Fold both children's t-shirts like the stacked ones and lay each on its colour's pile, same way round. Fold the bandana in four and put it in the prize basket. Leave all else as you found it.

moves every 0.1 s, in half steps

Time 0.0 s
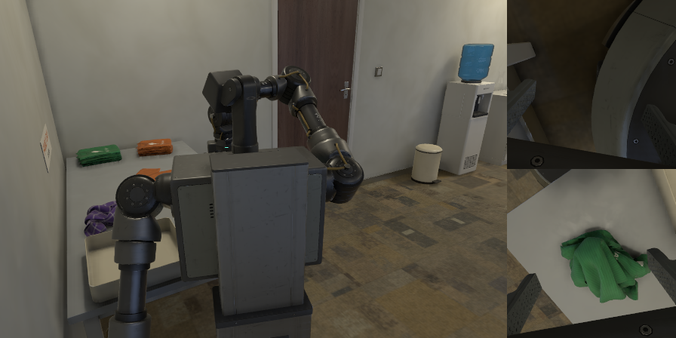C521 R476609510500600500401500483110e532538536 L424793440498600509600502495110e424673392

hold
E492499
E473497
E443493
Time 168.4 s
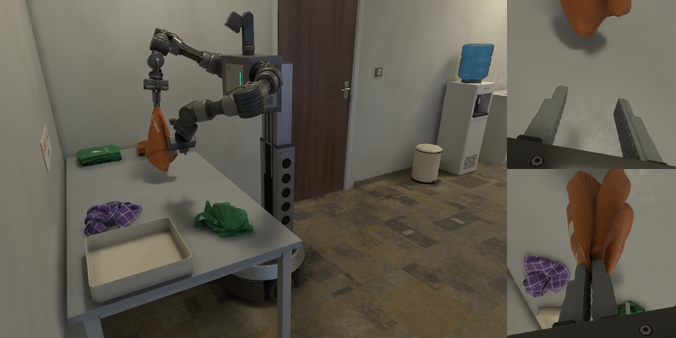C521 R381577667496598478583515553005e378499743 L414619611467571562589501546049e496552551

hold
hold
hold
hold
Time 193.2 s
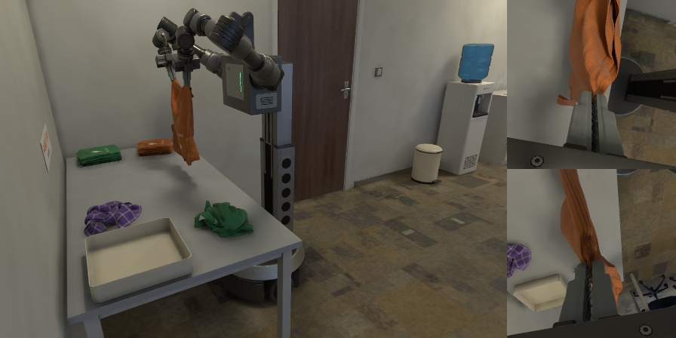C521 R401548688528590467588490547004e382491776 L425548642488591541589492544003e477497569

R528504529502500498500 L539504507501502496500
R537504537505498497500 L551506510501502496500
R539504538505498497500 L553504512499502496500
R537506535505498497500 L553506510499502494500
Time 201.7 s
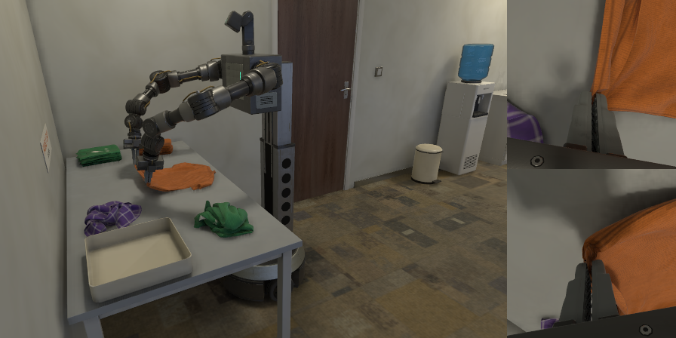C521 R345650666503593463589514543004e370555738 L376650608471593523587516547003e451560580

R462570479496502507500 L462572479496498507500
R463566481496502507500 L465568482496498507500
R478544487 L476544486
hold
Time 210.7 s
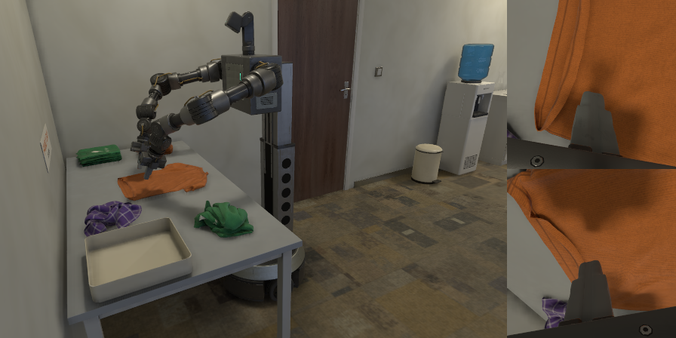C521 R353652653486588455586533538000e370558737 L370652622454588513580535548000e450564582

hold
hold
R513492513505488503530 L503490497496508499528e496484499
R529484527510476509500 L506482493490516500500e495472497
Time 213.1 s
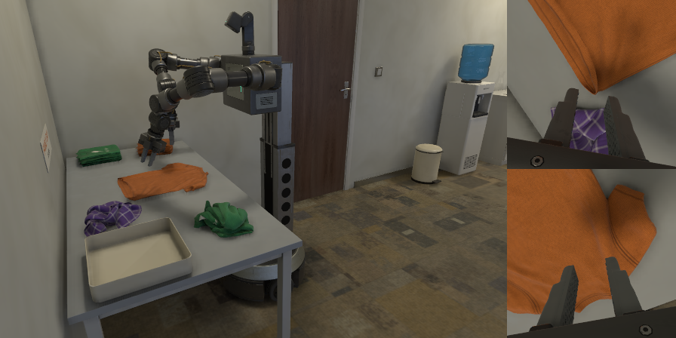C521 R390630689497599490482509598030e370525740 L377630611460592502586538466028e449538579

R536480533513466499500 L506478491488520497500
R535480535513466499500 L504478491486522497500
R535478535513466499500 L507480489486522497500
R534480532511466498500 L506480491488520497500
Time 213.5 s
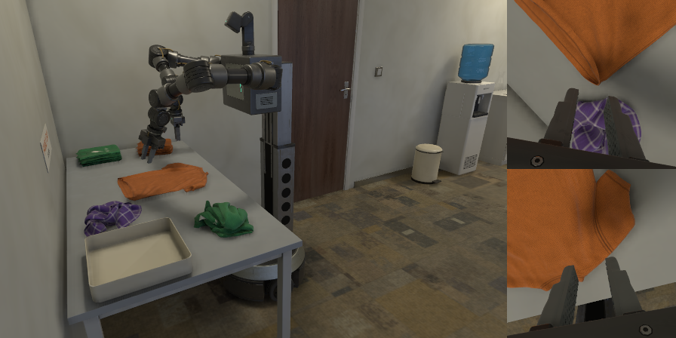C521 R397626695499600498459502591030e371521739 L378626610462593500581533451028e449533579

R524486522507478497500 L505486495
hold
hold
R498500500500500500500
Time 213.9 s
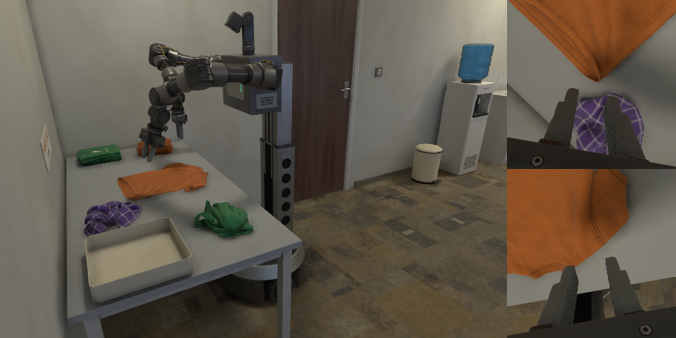C521 R399624697500600500453500588030e371519738 L378624609463593499579531448028e449531579

hold
hold
R502500498
hold
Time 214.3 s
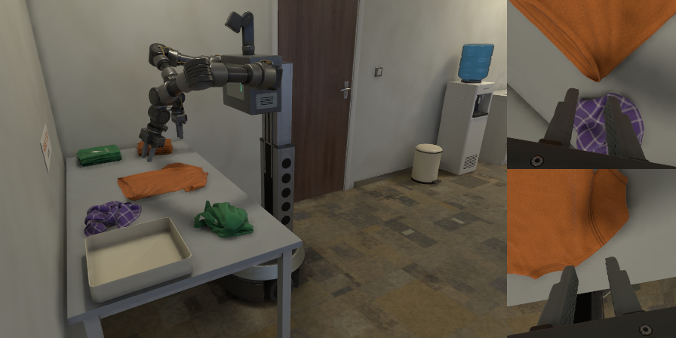C521 R399624697500600500453500588030e371519738 L378624609463593499579532448028e449531579

R500502498
hold
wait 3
B500500499
B500500497
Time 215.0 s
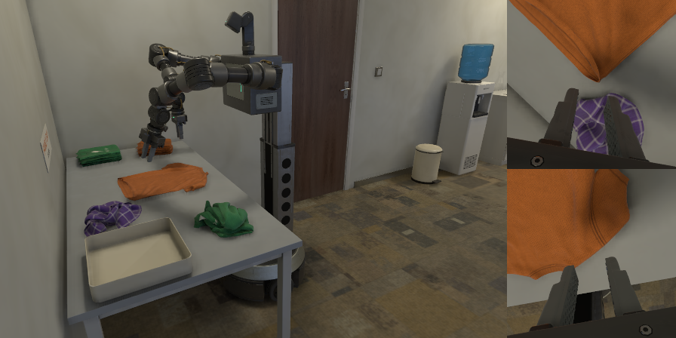C521 R399625697500600500453500588030e371519738 L378624609463593499579532448028e449531579

B501500495
B501500493
B501500492
B501500490
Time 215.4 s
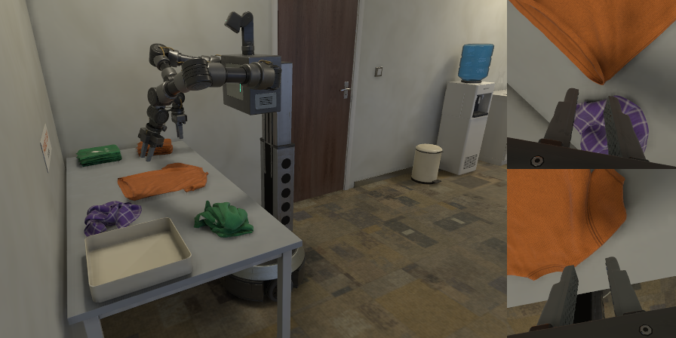C521 R399625698500600500455500589030e372519740 L376624611463593500578532446028e447531580

B501500489
B501500488
B501500487
B501500485
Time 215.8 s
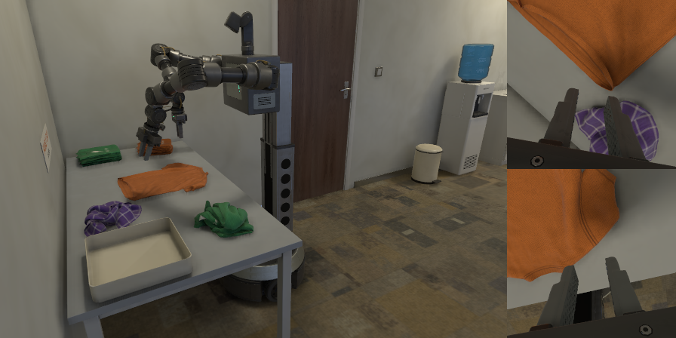C521 R398625701500600500457500590030e372519744 L373624615463593501577532444028e442531582

B502500483
B502500482
B502500482
B502500481
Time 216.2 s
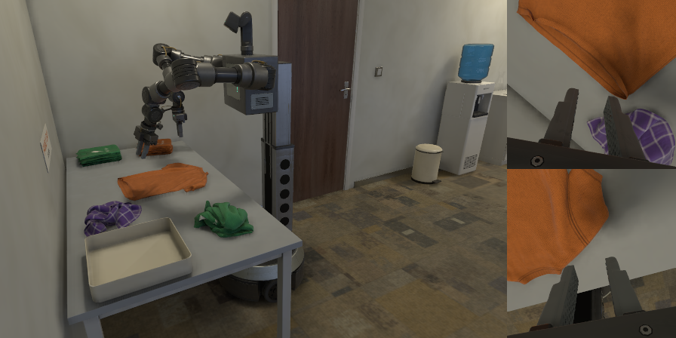C521 R397625707500600500462500593030e374519751 L367624622463593503573531440028e435531585

B502500479
B502500478
B502500477
B502500477
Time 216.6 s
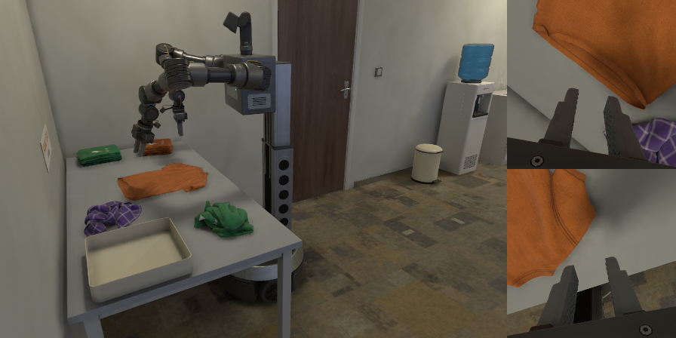C521 R397625713500600500468500595030e376519758 L362624630463593505570532436028e427531589

B502500476
B503500476
B503500475
B503500475
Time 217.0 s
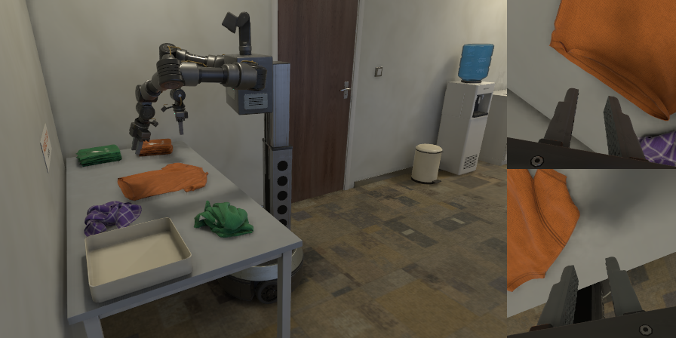C521 R396625721500600500475500597030e379519767 L356624640463593508565532431028e418531595

B502500474
B502500475
L500498502500502502500 B503500474
B503500474
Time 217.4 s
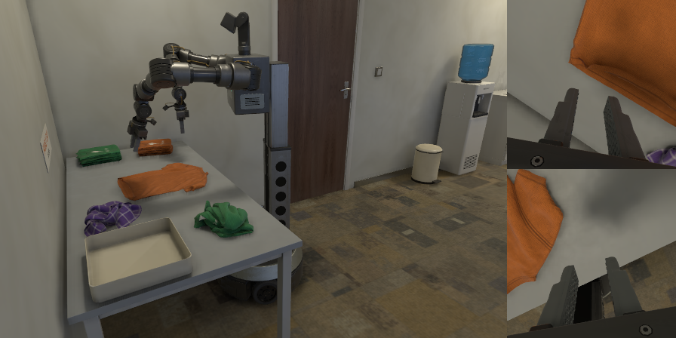C521 R397625728500600500482500598030e383519776 L350624651464593511559532426028e409531601

L500500500500500500500 B503500474
R500500500 B502500474
B503500474
B502500475
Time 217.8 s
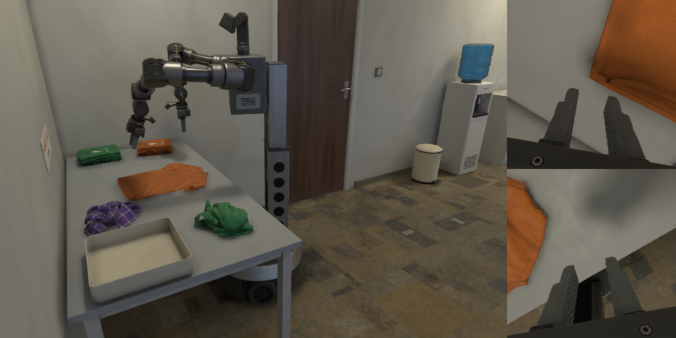C521 R397625735500600500489500599030e387519785 L346624661465593513554532422028e400531608

B503500476
B502500476
B502500477
B502500477
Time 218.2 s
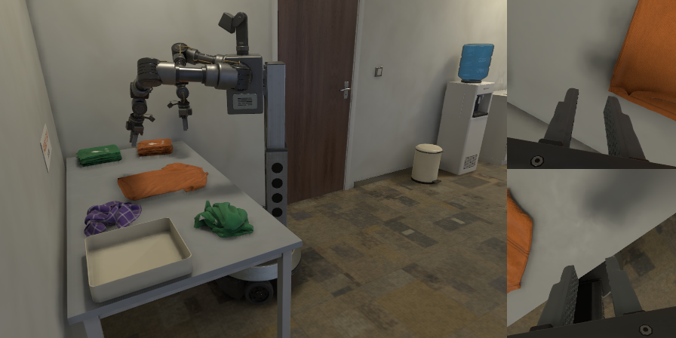C521 R399625742500600500496500600030e392519792 L342624672466593515549532419028e392531615

B503500478
L500500500 B503500479
B502500480
B501500481
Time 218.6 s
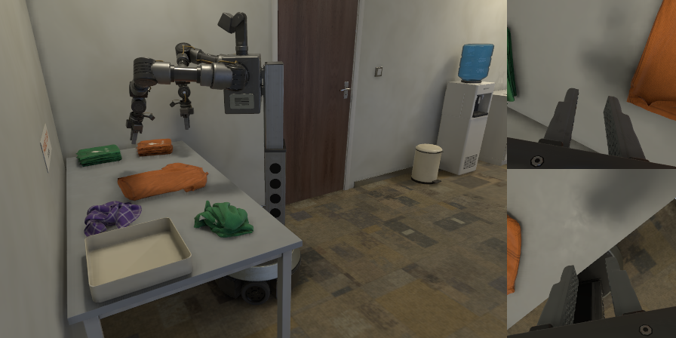C521 R400625749500600500502500600030e396519799 L339624683467593518543532415028e386531622

L501500498 B501500482
R502498499 B502500484
B502500485
B502500486
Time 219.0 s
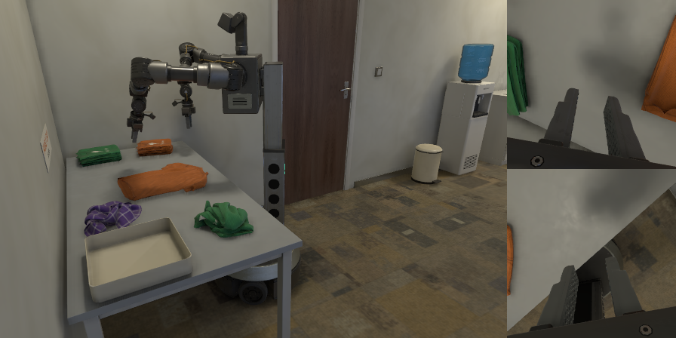C521 R402624753500600500507500600030e400519804 L338624690467593519539532414028e381531628

B501500487
B501500489
B501500491
B501500492
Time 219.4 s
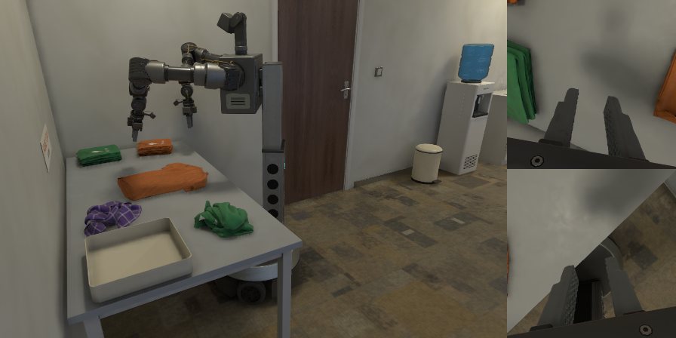C521 R403624757500600500511500599030e403519807 L336624696468593520536532412028e378531632

B501500493
B500500495
B500500497
hold
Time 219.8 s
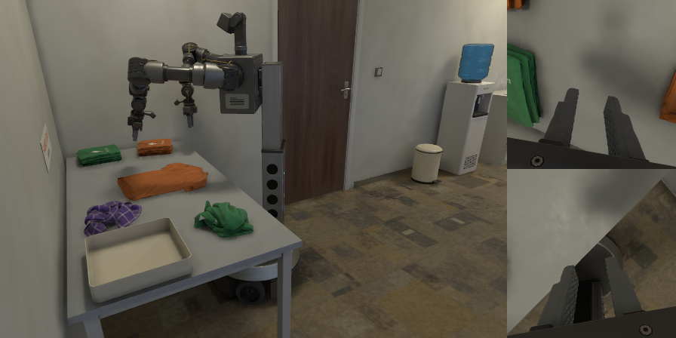C521 R403625759500600500512500599030e404519808 L336625699469593521535532412028e377531633

hold
B501500502
B501500504
B501500507
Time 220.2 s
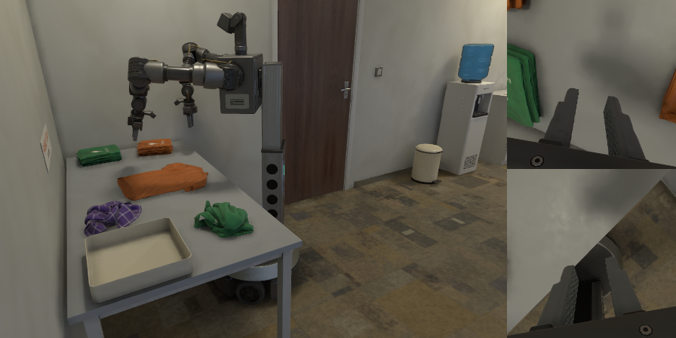C521 R403624758500600500512500599030e404519808 L336624699468593521535532412028e377531633

B501500510
L502498499 B502500512
B502500514
B502500515
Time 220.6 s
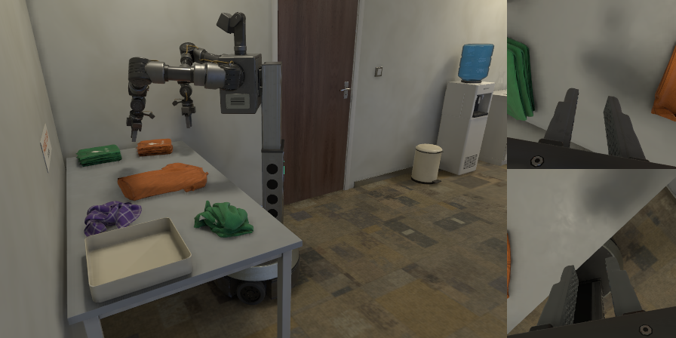C521 R401624756500600500509500600030e400519805 L336624694468593520537532413028e379531629

B503500517
B503500518
B503500520
R499500498 B503500521
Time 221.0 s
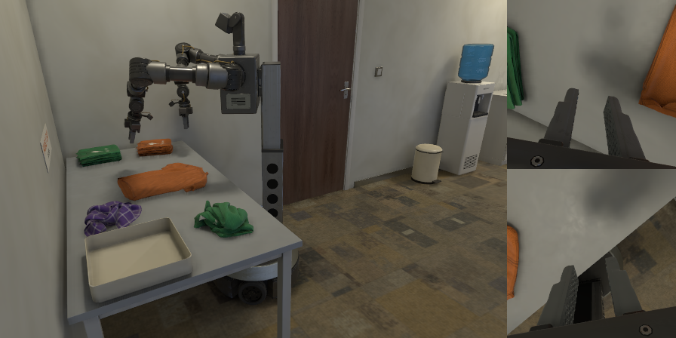C521 R397624751500600500504500600030e394519800 L335624685467593518542532415028e382531624

B504500523
L499500498 B504500523
B504500525
B504500525
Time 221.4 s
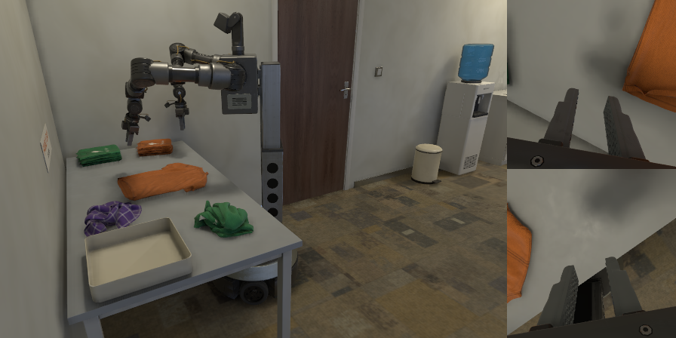C521 R393624744500600500497500600030e386519793 L335624674466593516547532418028e386531616

B504500525
B504500525
B503500525
B503500525
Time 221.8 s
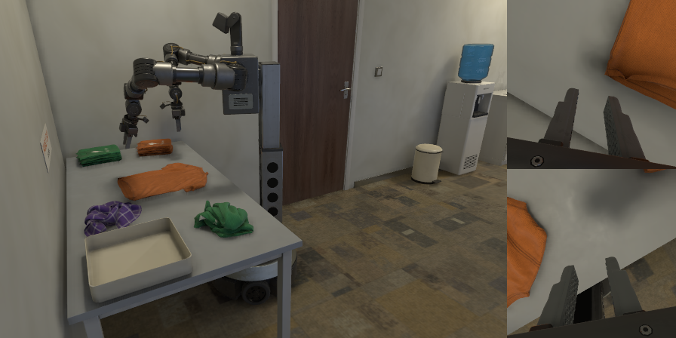C521 R389624737500600500491500600030e379519785 L336624664465593514553532421028e391531608

B504500524
B504500524
L500500500 B504500522
B503500521
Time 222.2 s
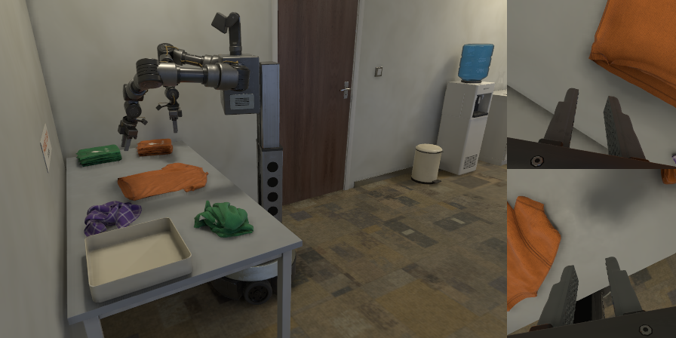C521 R386625729500600500483500599030e372519777 L338624652464593511559532425028e397531601

B503500520
B503500518
L500498502 B503500516
R500500502 B502500515
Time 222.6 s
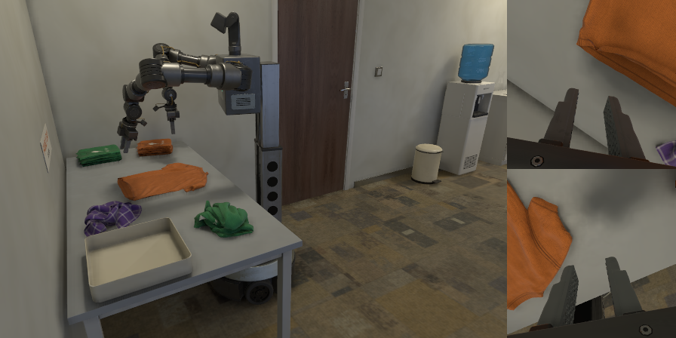C521 R384624723500600500478500597030e367519770 L340624644463593509562532429028e401531596

B502500513
B502500511
B501500508
B501500506
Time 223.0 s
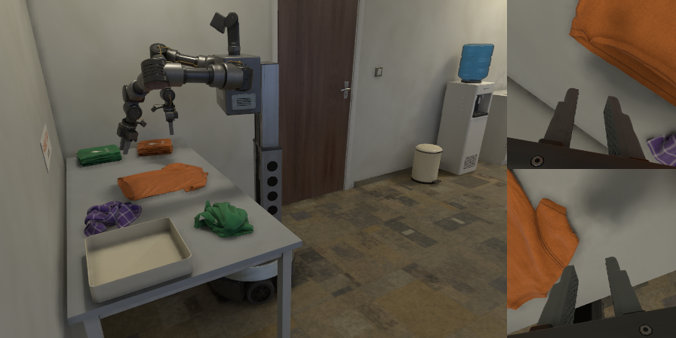C521 R382624720500600500475500597030e365519766 L342624640463593508565532431028e404531594

B501500504
hold
hold
hold
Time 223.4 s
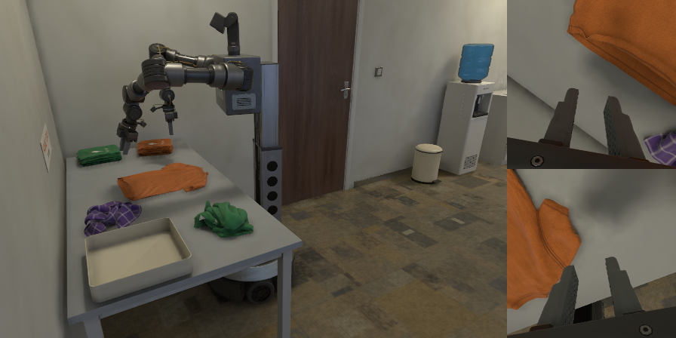C521 R382625719500600500474500597030e364519765 L342624638463593508565532431028e405531593

hold
R500508500e500510500 L500508500e500510500
R500524500e500524500 L500524500e500524500
R500544500e500542500 L500544500e500542500
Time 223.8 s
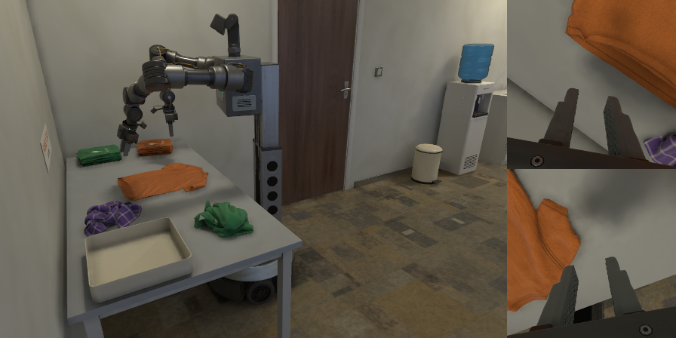C521 R382628719500600500474500597030e364521765 L342627638463593508565532431028e405533593

R500556500e498554498 L500556500e500552500
R500556500e498556498 L500556500e500554500
R500548500e500548500 L500548500e500548500
R500546500e500546500 L500546500e500548500
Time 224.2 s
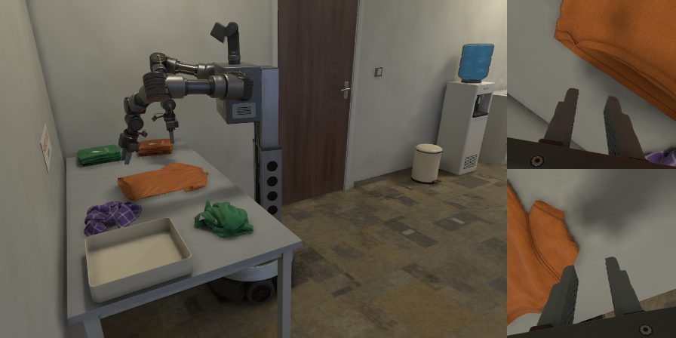C521 R382638719500600500474500597030e364531765 L342638638463593508565532431028e405543593

R502546500e500546500 L502546500e500546500
R500538500e502540502 L500538500e500540500
R500522500e502524502 L500522500e502526500
hold
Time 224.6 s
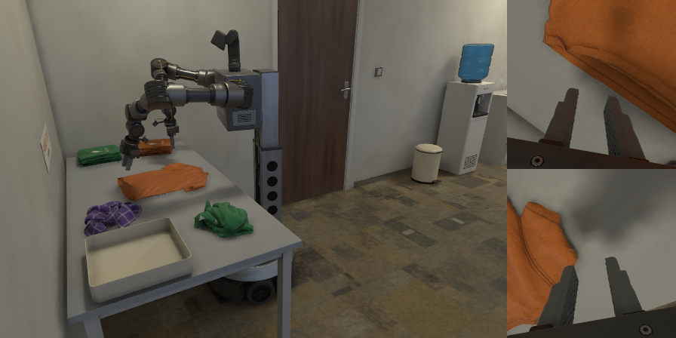C521 R382645719500600500474500597030e364539765 L342644638463593508565532431028e405551593

hold
hold
hold
hold
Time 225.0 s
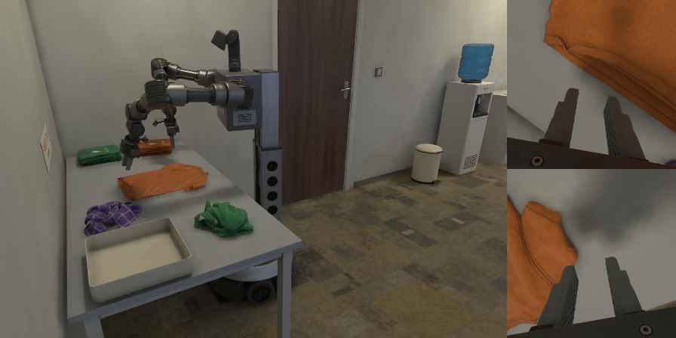C521 R382644719500600500474500597030e364539765 L342644638463593508565532431028e405551593

R504518490498494500505 L482518522488506500506
R510534482498488498500 L466534544476512498500
R514546476498484498500 L454548560470516496500
R510546478496484498500 L450548558470516496500
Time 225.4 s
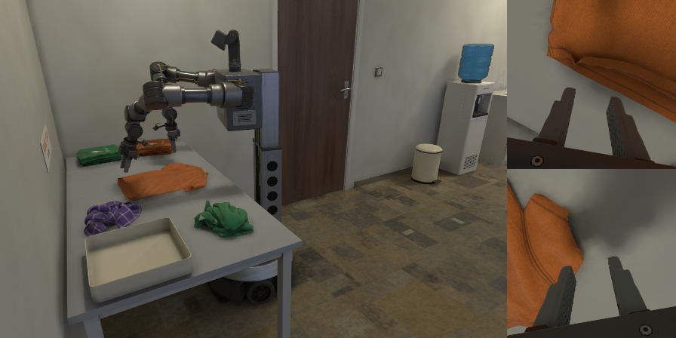C521 R384651715501600498466502594035e363544762 L335651646465594497560520422034e398554607

R512546476496484500500 L452548556468516498500
R514544474496484500500 L454544556468514498500
R516544472496482500500 L454544558468514496500e484578648
R512540476496484498500 L456542554472514494500e498586646
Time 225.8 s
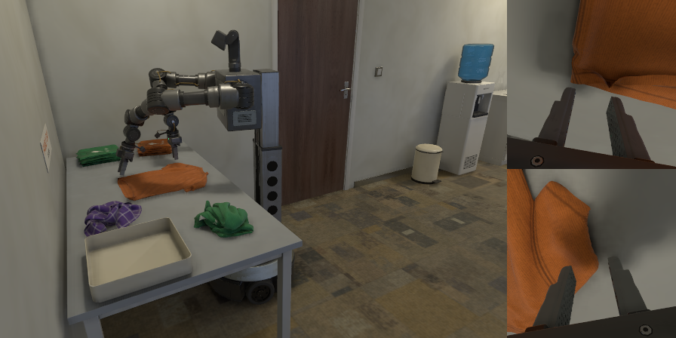C521 R386660710502600496456504590035e362553757 L326660657466592481552501415034e392564635

R508528486 L474530536482510496500
L488510514
hold
L500500498500500500500
